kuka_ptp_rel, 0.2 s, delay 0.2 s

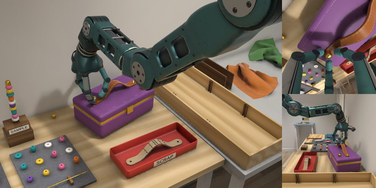R joints 16 38 59 10 -70 160, 590 -134 119, -19 -1 -98, -98 -7 19, 28, tips 0 -23 152, 20 11 152, -19 11 152. Torso joints 770. Base. Camera -95 508 754, 51 -66 -56, -78 -63 3

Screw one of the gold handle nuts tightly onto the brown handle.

PTP_REL {A1 0.55, A2 1.96, A3 -3.82, A4 6.25, A5 -7.87, A6 -22.37}
GRIP(28.5)
